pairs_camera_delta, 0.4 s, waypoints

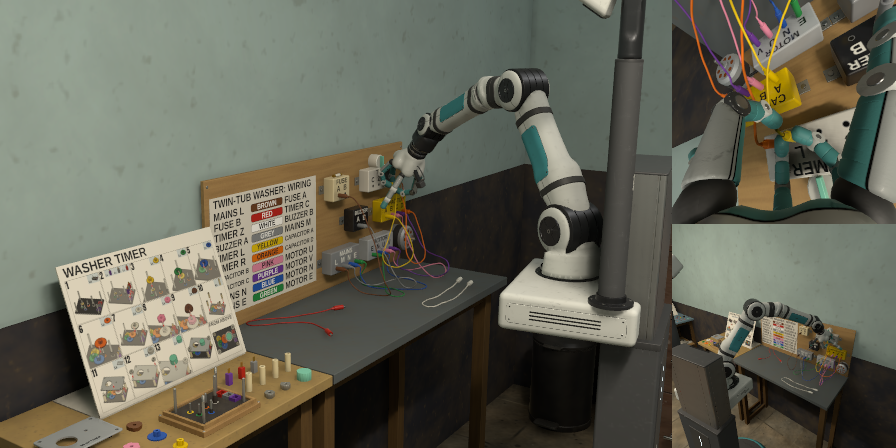R 170 -108 2514, -41 66 63, -71 -67 23, 16, tips 0 -17 133, 113 -37 129, 11 12 132, -11 11 131, -111 -36 131. Base. Camera 721, 0 -97 -22

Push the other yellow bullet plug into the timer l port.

position x=-9 y=-5 z=+6 rotation rx=+3.2 ry=-3.7 rz=+7.3 grip=+5 thumb thumb_x=+0 thumb_y=+0 thumb_z=+1 index index_x=+0 index_y=+0 index_z=+0 middle middle_x=-19 middle_y=+8 middle_z=-5 ring ring_x=+20 ring_y=+3 ring_z=-7 little little_x=-3 little_y=-1 little_z=-3 | base forward=+0 left=+0 turn_left=+0.0
